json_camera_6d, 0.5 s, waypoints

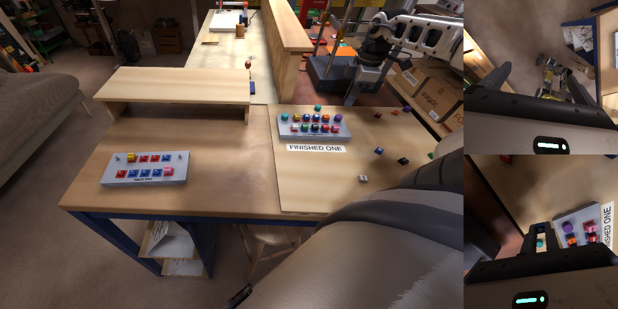R 371 -172 631, 0 66 75, -24 73 -64, 17. L -422 127 48, 0 66 75, 62 -59 52, 110. Base. Head -34 49. Camera 434, 0 -66 -75
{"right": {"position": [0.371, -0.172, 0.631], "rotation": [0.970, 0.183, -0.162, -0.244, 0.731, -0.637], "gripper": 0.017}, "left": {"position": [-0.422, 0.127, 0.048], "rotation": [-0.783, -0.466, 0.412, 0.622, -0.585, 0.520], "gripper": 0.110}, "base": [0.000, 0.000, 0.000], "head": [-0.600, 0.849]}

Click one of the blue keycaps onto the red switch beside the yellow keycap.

{"right": {"position": [0.265, -0.140, 0.592], "rotation": [0.931, -0.272, 0.242, 0.364, 0.700, -0.614], "gripper": 0.008}, "left": {"position": [-0.422, 0.127, 0.048], "rotation": [-0.783, -0.466, 0.412, 0.622, -0.586, 0.520], "gripper": 0.110}, "base": [0.000, 0.000, 0.000], "head": [-0.599, 0.849]}
